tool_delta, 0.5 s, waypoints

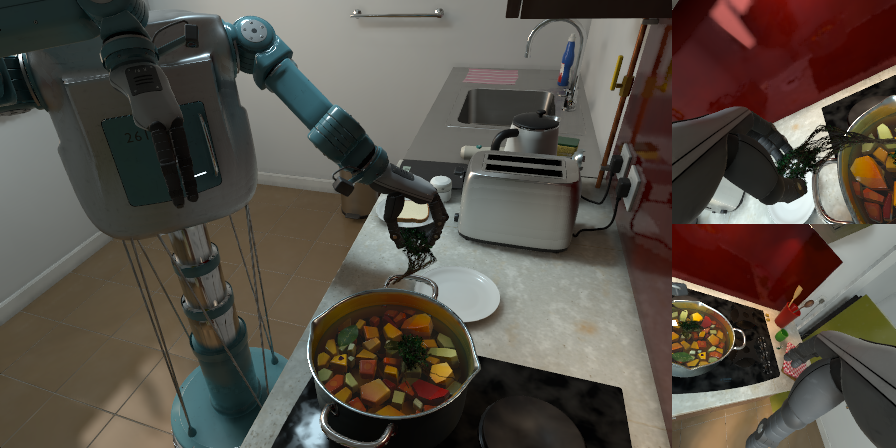R -220 257 525, 0 100 0, 42 0 -91, 96, tips 15 -12 123, 21 106 124, 4 106 125. L 107 449 622, 10 99 -9, -99 9 -4, 34, tips 15 -20 125, 21 -69 125, 4 -69 125. Camera 694, -4 55 83, 100 7 0

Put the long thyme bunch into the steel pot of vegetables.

R500500500 L573583537505497489486t500494499i500503500m500503499
